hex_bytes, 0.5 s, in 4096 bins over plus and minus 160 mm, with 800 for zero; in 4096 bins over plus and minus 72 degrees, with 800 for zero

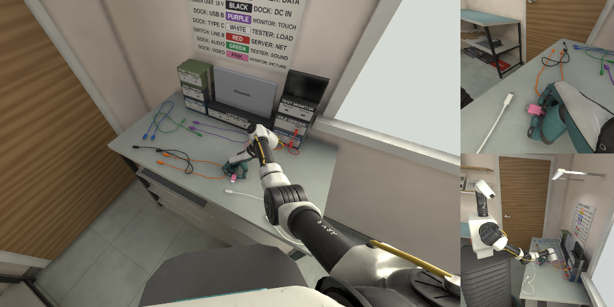R 16 692 411, -13 87 -48, -97 0 26, 16, tips 17 25 106, 17 68 108, 6 44 74, -10 40 66, -22 39 59. Base. Head -6 51. Camera 1492, 0 78 62, 100 0 0

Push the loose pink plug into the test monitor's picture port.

7FB805807800800800EFF80A8487FE81178A803800800800800800800800800800800800800800800
